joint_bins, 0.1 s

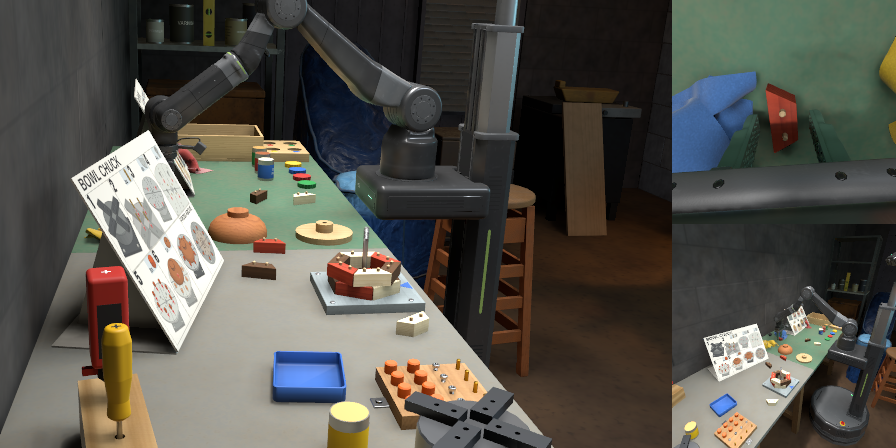R joints -12 64 62 0 53 11, 687 64 29, 0 0 -100, -2 100 0, 48. Torso joints 475. Base. Camera 659 1884 527, -21 -94 -28, -98 20 5

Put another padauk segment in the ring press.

128 128 127 128 129 128 111 128 128 128 128
